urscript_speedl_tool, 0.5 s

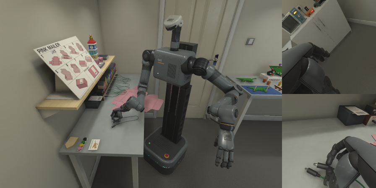R -200 716 800, -28 88 -38, -74 6 67, 0, tips 16 33 108, 24 53 109, 6 45 64, -14 42 56. L 395 625 448, 0 100 0, 28 0 96, 96, tips 17 13 122, 29 -106 123, 6 -107 125, -18 -107 121. Base. Camera 743, 0 51 86, 100 0 0

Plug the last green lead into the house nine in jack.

speedl(in_tool([-0.021, 0.003, 0.039, 0.00, 0.00, 0.00]), a=5) # right
rq_move(255) # right
set_thumb([0.000, 0.000, 0.000]) # right
set_index([0.000, 0.000, 0.000]) # right
set_middle([0.000, 0.000, 0.000]) # right
set_ring([0.000, 0.000, 0.000]) # right
speedl(in_tool([0.000, 0.000, 0.000, 0.00, 0.00, 0.00]), a=5) # left
rq_move(0) # left
set_thumb([0.000, 0.000, 0.000]) # left
set_index([0.000, 0.000, 0.000]) # left
set_middle([0.000, 0.000, 0.000]) # left
set_ring([0.000, 0.000, 0.000]) # left
set_base([0.000, 0.000, 0.000])
